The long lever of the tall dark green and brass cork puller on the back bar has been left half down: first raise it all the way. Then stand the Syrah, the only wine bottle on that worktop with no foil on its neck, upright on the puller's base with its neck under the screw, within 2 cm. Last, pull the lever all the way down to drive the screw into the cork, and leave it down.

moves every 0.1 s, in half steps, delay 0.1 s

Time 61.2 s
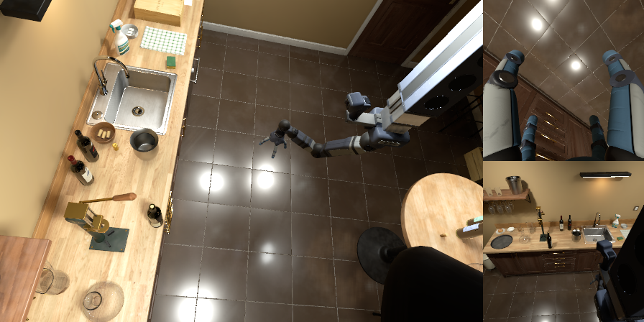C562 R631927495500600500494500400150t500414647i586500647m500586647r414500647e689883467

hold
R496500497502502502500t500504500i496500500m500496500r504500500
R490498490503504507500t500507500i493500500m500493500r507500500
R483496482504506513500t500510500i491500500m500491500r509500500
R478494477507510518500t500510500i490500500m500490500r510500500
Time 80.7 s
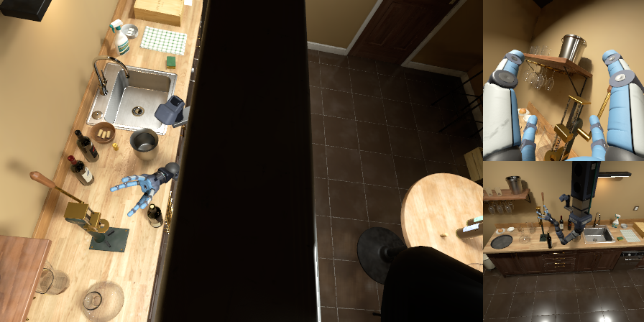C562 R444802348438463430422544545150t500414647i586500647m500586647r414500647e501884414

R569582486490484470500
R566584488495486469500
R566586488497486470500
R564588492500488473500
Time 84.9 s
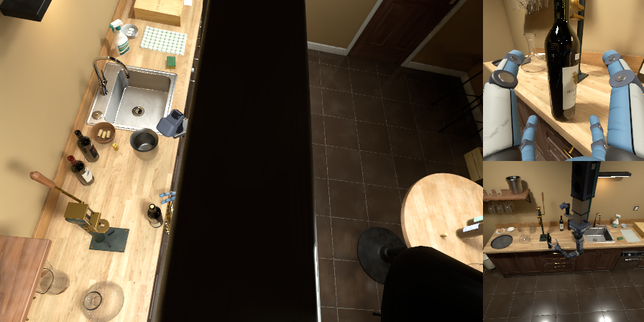C562 R471915374419500441459571557150t500414647i586500647m500586647r414500647e518917467

hold
hold
R487500490501500502500t500503500i497500500m500497500r504500500
R474500479t500505500i495500500m500495500r505500500
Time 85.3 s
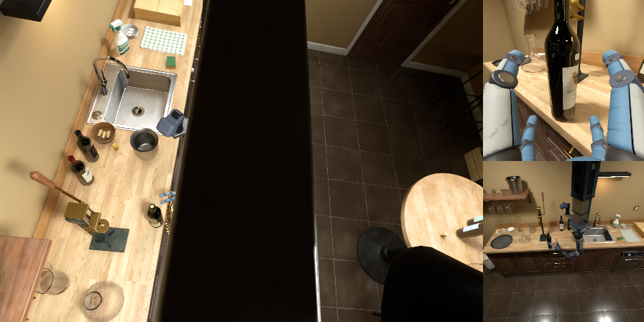C562 R470915374419500441458571557150t500415647i585500647m500585647r415500647e518917467

R463500470
R456502468t500504500i496500500m500496500r504500500
R451502464t500503500i496500500m500496500r504500500
R450500463t500503500i496500500m500496500r504500500
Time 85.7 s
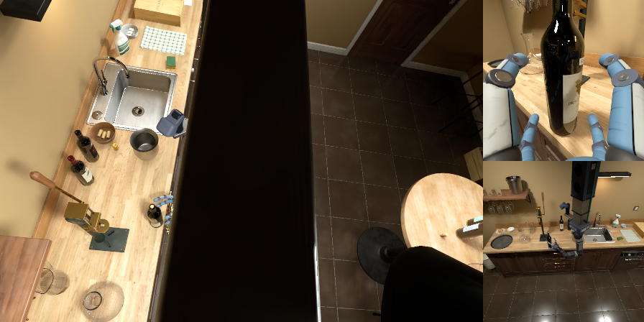C562 R461915367419500441458571557141t500421647i579500647m500579647r422500647e523918463

R451500464t500503500i496500500m500497500r504500500
R456500468t500503500i496500500m500497500r503500500
R465500473t500503500i496500500m500497500r503500500
R470500477t500503499i497500499m500497499r503500499
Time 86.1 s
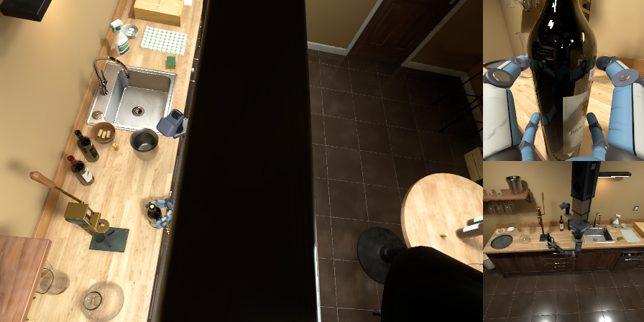C562 R452915360419500441458571557133t500425647i573500647m500574647r426500647e525919455

R477500482t500503499i497500499m500497499r503500499
R482500486t500503500i496500500m500496500r504500500
R491500494t500503500i495500500m500495500r505500500
R496500498t500503500i495500500m500495500r505500500
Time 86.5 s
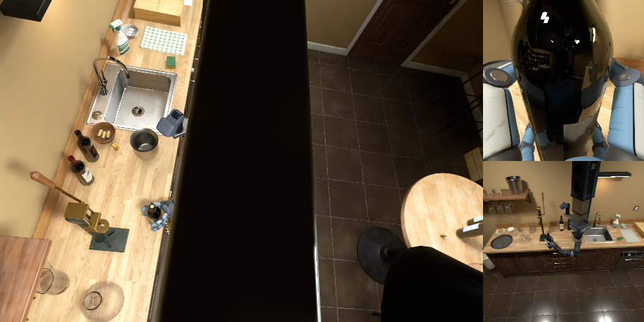C562 R448915357419500441458571557125t500429646i569500647m500570647r431500647e524919452

Rt500503500i495500500m500495500r505500500
Rt500503500i495500500m500495500r505500500
Rt500503500i495500500m500495500r505500500
Rt500504500i495500500m500495500r505500500
Rt500504500i495500500m500495500r505500500
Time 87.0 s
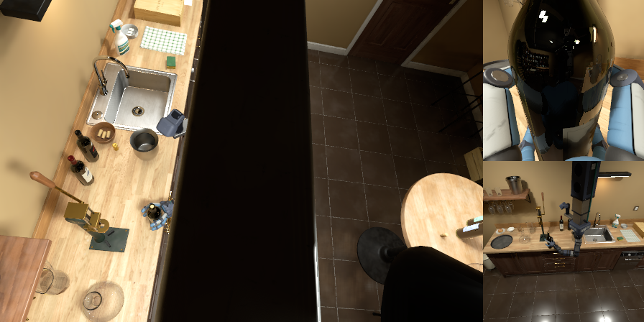C562 R448915357419500441458571557112t500434646i561500646m500562647r438500647e524919452

Rt500504500i495500500m500495500r505500500
Rt500504500i495500500m500495500r505500500
Rt500504500i495500500m500495500r505500500
Rt500504500i495500500m500495500r505500500
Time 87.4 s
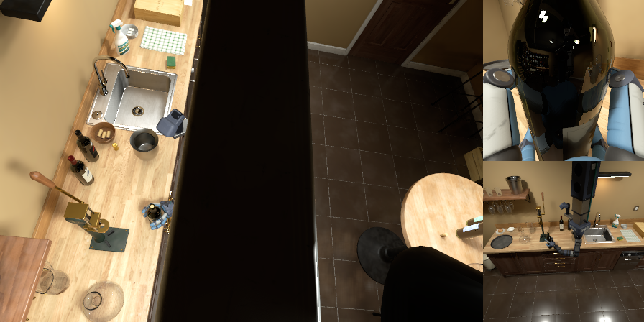C562 R448915357419500441458571557101t500439646i556500646m500556646r444500646e524919452

Rt500504500i495500500m500495500r505500500
Rt500504500i495500500m500495500r505500500
Rt500505500i495500500m500495500r505500500
Rt500505500i495500500m500495500r505500500
Rt500505500i495500500m500495500r505500500
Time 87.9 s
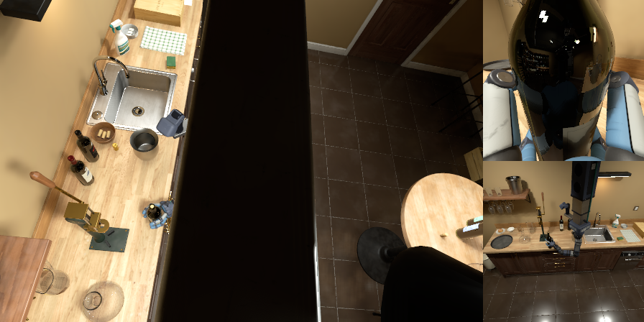C562 R448915357419500441458571557087t500446646i548500646m500549647r451500647e524919452

Rt500499500i495500500m500495500r505500500
Ri495500500m500495500r499500500
Ri495500500m500495500
Ri495500500m500495500
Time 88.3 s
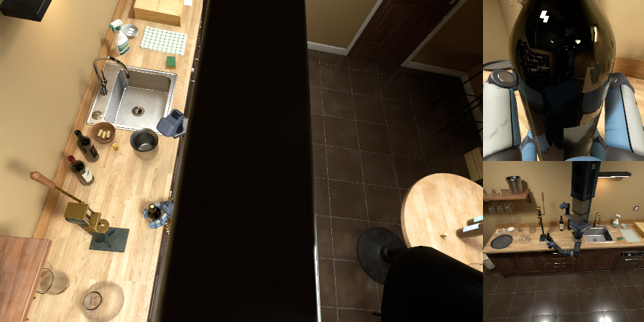C562 R448915357419500441458571557081t500445646i542500647m500543647r451499646e524919452

Ri501500500m500495500
Rt500502500i499500500m500499500r502501500
Rt500513499i485500496m500486496r517501497
Rt500524496i469500489m499472490r532501491
R500498500t500529493i463500484m499464484r538500486
R500488500501500502500i470497487m497470487r529502489
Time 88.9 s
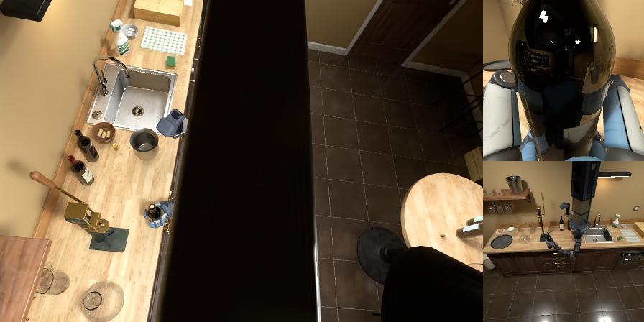C562 R447915356419500441458571557063t500454645i532503643m503532643r465497643e524919451

R499478498i476492491m494475491r520505494
R486466488t500519495i478489492m493478492r517508496
R469460471499502498500i479486492r517509496
R453462457500506497500i478485492m492478492r518510495
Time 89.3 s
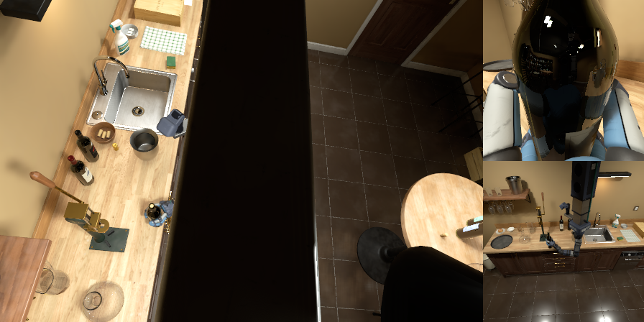C562 R446911355419499441458570557055t500458644i528507641m505529641r470495641e523919447

R446472451500508497500i478484492
R437482445502512499500i478483492m491478492r518510495
R431492441502516499500i478482492r518511495
R433494443500518497500i478481491m490478492r518512495
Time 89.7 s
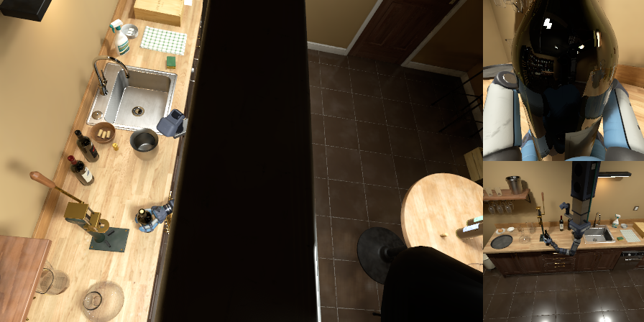C562 R433907345415499447462570560055t500458644i528507641m505529641r469496641e517916430

R436494448500516497500
R439496455500514497500i478479490m489478492r519513494
R444500462502512496500
R452502469502508496500i478478491r519514494
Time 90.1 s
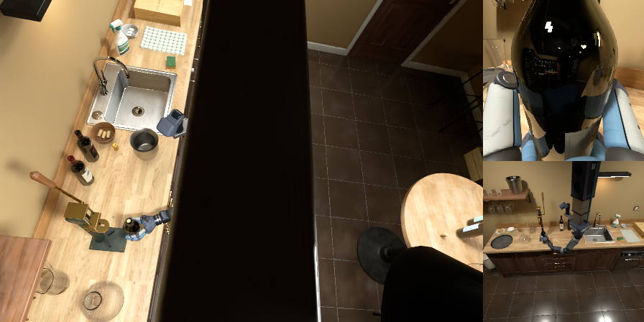C562 R420908335410499457469570564055t500458644i528506641m505529641r469497641e509908413

R458504474i478477491m488478493r519515494
R464504479500502497500
R471502481500502497500t500519494i477476489m487478492
R483498488m486478491r519516493
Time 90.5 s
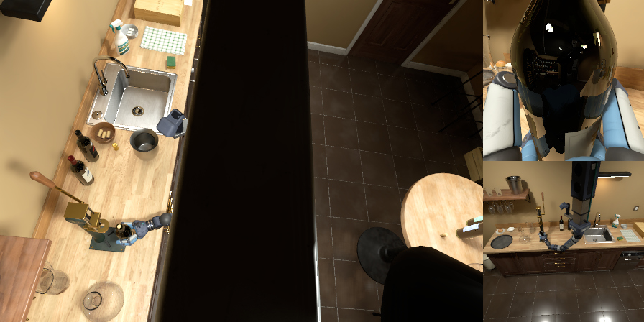C562 R411910330408499460471570565056t500458644i529505642m505529642r469497642e504903406

hold
hold
Rm485478492r518517494
hold
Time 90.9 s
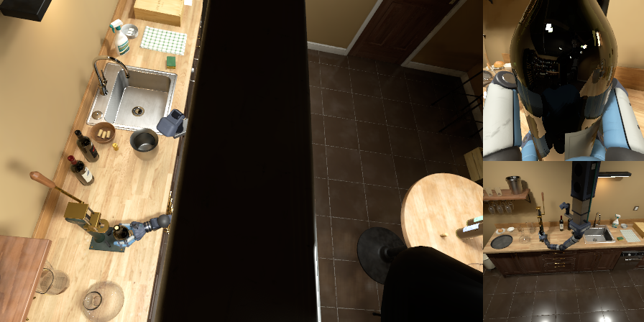C562 R410910329408499460471570565055t500458644i528505641m505529642r469497641e504902405

hold
R498496497t501520494m483478491r518518493
R496496495
R496494495
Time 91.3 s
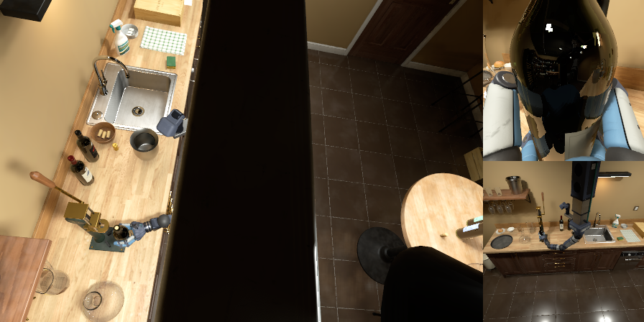C562 R410910329408499460471570565055t500458644i528505641m505529642r469497642e504902405

Rt501520494m482478491r518519494
hold
hold
R488500497502500496500t501520494m481478491r519520493
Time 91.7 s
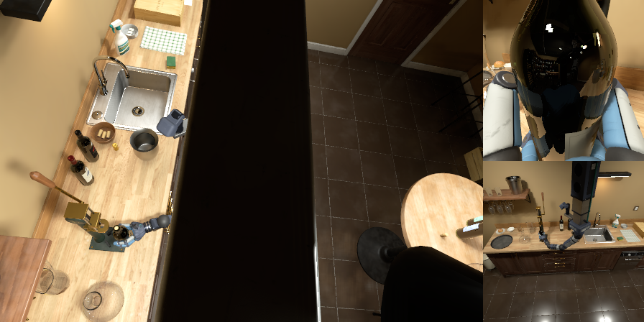C562 R410910329408499460471570565055t500458644i528505641m505529642r469498642e504902405

R476502498
R466502501501500494500
R463500500t501520494i478476490m479477491r519521493
R460500500502500496500
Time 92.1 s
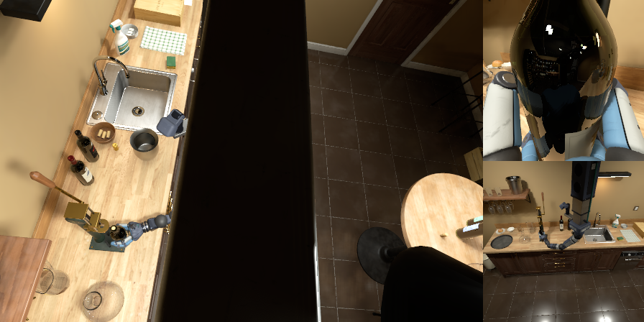C562 R405911329408501460472571565055t500458644i528505641m505529642r469498642e500900404

R460496500
R461496501t501520494m478477490r519521492
R466498501
R473500497502500496500
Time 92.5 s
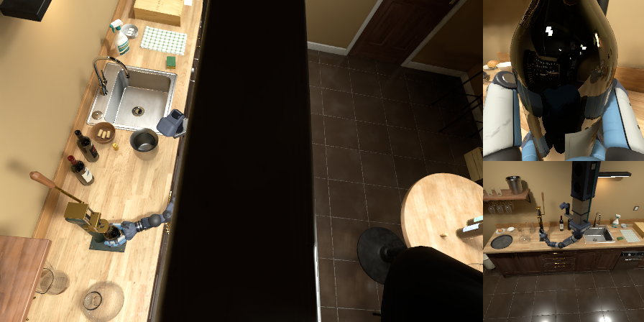C562 R397911330408501460472571565056t500458644i528505641m504530642r469498642e495897402

R483504498
hold
R496504498
hold
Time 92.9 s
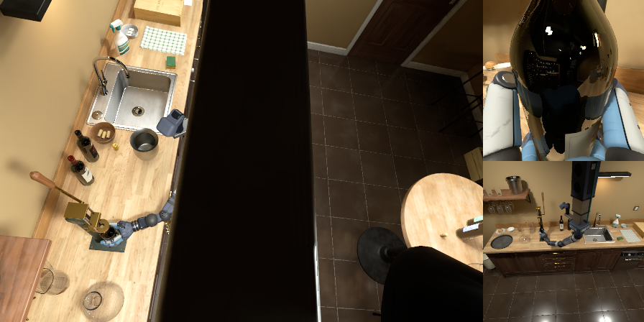C562 R394911330408501460472571565056t500458644i528505642m504530642r469498642e493895402

hold
R498508497502500499500t501510497i487490496m491486495r511507497
Rt500499500i499500500m500499500r501500500
Ri500500501m499501500r499500500
